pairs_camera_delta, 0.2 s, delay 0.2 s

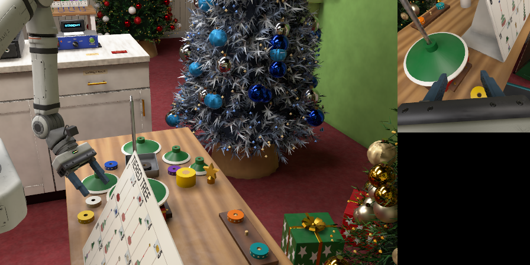R -290 148 1143, 64 76 -13, -57 35 -74, 64. Camera 1429, 0 -91 -41

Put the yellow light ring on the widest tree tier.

position x=-31 y=+53 z=+4 rotation rx=-0.3 ry=+4.3 rz=+2.0
